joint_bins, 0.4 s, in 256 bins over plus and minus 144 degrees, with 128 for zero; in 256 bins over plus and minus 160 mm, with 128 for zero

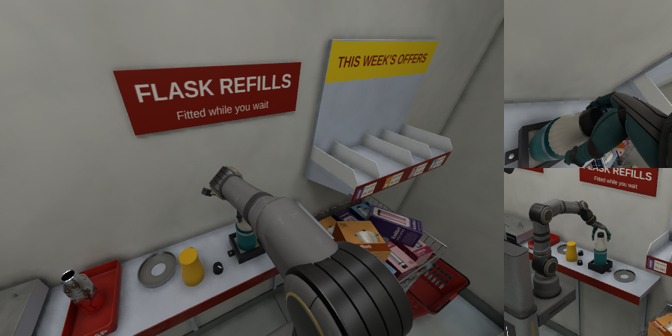R joints 4 -7 6 115 -37 55 74, 440 -66 192, 0 0 -100, 58 -81 0, 70, tips 11 -2 104, 18 81 105, 4 81 105. Torso joints 520. Base. Camera 19 120 653, 75 -37 -54, -44 -90 0

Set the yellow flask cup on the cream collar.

128 128 128 127 129 129 126 224 128 128 128 128 128 128 128 128 128 128 128 128 128
